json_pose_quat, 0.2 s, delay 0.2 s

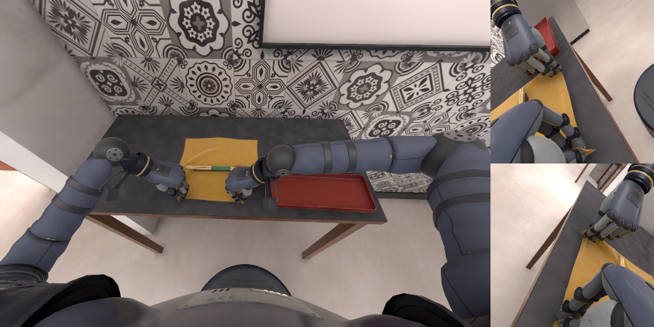R 378 37 20, 0 0 -100, 9 100 0, 0, tips 15 38 125, 24 48 125, 6 48 126, -9 40 59, -21 40 53. L 381 233 19, 0 0 -100, -8 100 0, 0, tips 18 -43 124, 24 -56 124, 6 -48 126, -10 -41 57, -22 -41 52. Base. Head 3 53. Camera 124 4 545, 60 3 -80, 5 -100 0
{"right": {"position": [0.378, 0.037, 0.020], "rotation": [0.001, 0.045, 0.999, 0.001], "gripper": 0.000, "thumb": [0.015, 0.038, 0.125], "index": [0.024, 0.048, 0.125], "middle": [0.006, 0.048, 0.126], "ring": [-0.009, 0.040, 0.059], "little": [-0.021, 0.040, 0.053]}, "left": {"position": [0.381, 0.233, 0.019], "rotation": [0.002, 0.042, -0.999, -0.002], "gripper": 0.000, "thumb": [0.018, -0.043, 0.124], "index": [0.024, -0.056, 0.124], "middle": [0.006, -0.048, 0.126], "ring": [-0.010, -0.041, 0.057], "little": [-0.022, -0.041, 0.052]}, "base": [0.000, 0.000, 0.000], "head": [0.052, 0.930]}

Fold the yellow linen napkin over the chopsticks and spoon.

{"right": {"position": [0.413, 0.037, 0.049], "thumb": [0.021, 0.080, 0.100], "index": [0.016, 0.028, 0.114], "middle": [0.004, 0.027, 0.111], "ring": [-0.010, 0.042, 0.057], "little": [-0.021, 0.040, 0.052]}, "left": {"position": [0.414, 0.233, 0.049], "thumb": [0.021, -0.082, 0.100], "index": [0.021, -0.041, 0.117], "middle": [0.003, -0.027, 0.112], "ring": [-0.011, -0.043, 0.056], "little": [-0.021, -0.042, 0.051]}}
